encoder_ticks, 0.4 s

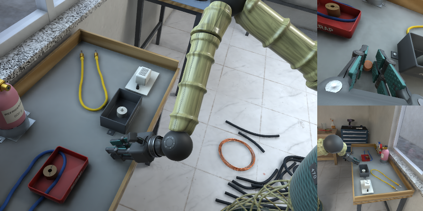R joints 112 21 53 115 44 74 120, 790 -18 32, 78 -15 -60, -18 -98 0, 21. Torso joints 567. Camera 681 420 750, 0 -68 -73, -98 -15 14
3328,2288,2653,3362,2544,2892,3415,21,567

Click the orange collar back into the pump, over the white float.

3348,2295,2663,3367,2566,2891,3400,0,567
